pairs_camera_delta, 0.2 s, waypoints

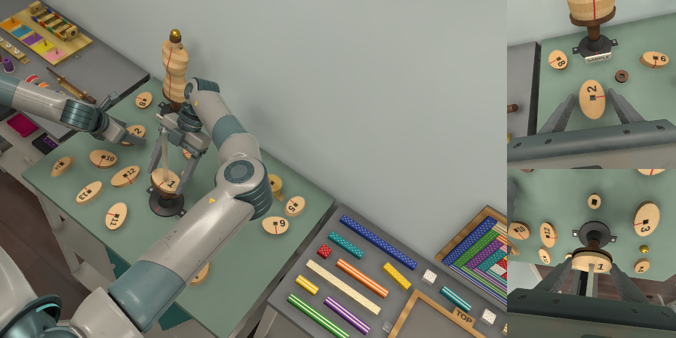R -232 26 1279, -42 80 43, 79 55 -26, 87. L -372 -109 1475, 29 11 95, 76 58 -29, 78. Base. Camera 1199, 13 -57 -81

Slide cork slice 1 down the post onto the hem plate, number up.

R: position x=-1 y=+2 z=+4 rotation rx=+0.1 ry=+0.1 rz=+0.0 grip=-11 | L: position x=+0 y=+0 z=-1 rotation rx=+0.0 ry=-0.3 rz=+0.3 | base forward=-1 left=+0 turn_left=+0.0
